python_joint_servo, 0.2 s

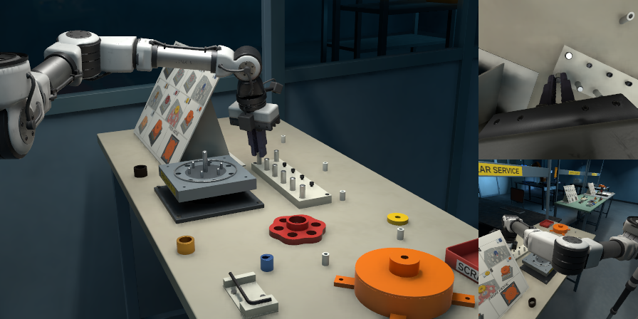R joints -65 100 97 88 -89 -77 -58, 807 236 52, 17 13 -98, 57 -82 -1, 11. Torso joints 621. Base. Camera 266 -966 490, 36 87 -33, 92 -39 -3
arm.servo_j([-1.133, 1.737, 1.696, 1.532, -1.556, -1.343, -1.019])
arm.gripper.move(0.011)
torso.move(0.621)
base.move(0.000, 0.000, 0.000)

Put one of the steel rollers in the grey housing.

arm.servo_j([-1.161, 1.784, 1.669, 1.576, -1.596, -1.365, -1.031])
arm.gripper.move(0.006)
